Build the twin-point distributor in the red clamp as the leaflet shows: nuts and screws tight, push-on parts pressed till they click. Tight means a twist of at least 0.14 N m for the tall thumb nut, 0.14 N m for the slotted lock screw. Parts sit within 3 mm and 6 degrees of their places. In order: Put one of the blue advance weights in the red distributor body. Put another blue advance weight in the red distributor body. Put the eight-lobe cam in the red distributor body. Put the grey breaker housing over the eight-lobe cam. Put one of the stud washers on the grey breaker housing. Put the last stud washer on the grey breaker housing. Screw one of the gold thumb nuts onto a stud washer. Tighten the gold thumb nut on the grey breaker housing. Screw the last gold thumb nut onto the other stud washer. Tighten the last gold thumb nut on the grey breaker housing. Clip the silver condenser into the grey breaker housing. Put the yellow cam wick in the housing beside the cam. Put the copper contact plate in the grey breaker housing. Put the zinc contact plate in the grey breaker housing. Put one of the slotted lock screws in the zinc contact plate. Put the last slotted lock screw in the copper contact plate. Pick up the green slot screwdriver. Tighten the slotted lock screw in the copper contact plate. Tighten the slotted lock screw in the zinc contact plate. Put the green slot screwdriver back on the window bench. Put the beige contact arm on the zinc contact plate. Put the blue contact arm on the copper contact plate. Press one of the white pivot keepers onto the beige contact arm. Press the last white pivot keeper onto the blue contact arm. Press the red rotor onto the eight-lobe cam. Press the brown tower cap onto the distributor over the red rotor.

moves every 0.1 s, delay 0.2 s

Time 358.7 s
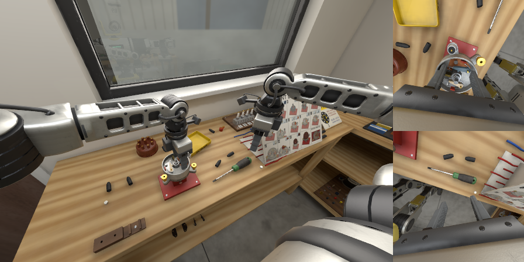C538 R551581335500600500553500585055e611531294 L484596327500600500552500415055e433529278 E473538

L496471499500499500469
L486465495
L474470491500498500500
L463488487500496500500
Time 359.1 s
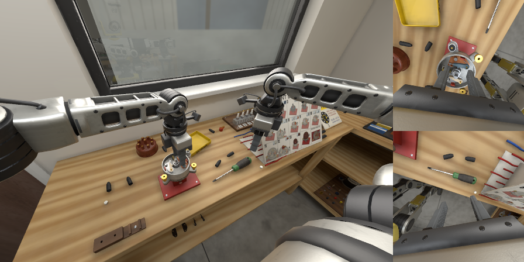C538 R551581335500600500553500585055e611531294 L483590327500600500552500415025e432525278 E473538

L457507485499496500500
L455520484499497500500
L456524484500497500500e463506481
L457525485500497500500e466507480
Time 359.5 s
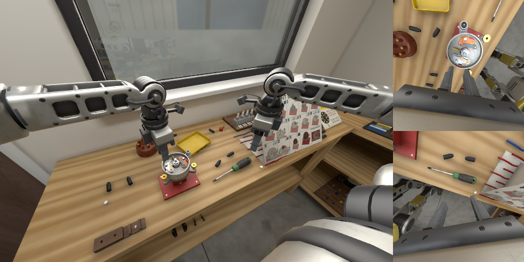C538 R551581335500600500553500585055e611531294 L469584322500600500556500417024e418521272 E473538

L457525485500497500500e468509479
L457526485500497500500e470511478
L457526484499497500500e472509476
L457525485
